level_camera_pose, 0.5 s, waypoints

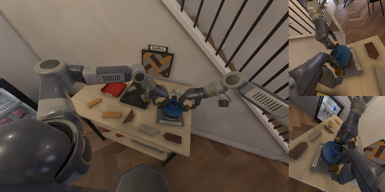R 242 442 329, 1 100 0, -92 0 40, 32, tips 15 23 125, 23 70 126, 6 70 125, -10 40 63, -21 39 56. L 87 442 350, 0 100 0, -99 0 -12, 30, tips 15 -24 124, 24 -70 125, 6 -69 126, -10 -41 61, -22 -39 56. Base. Head 20 47. Camera 556, 0 73 68, 100 0 0
R561611332501600500408500540032t500500500i500500500m500500500r500500500l500500500 L522611338500600500401500488030t500500500i500500500m500500500r500500500l500500500 B500500500 E500500

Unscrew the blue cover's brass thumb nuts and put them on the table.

R561610332500600501449499586031t501500500r500500503l500500503 L522610337500600500421500561031m500501500r500500503l501500504 E499500
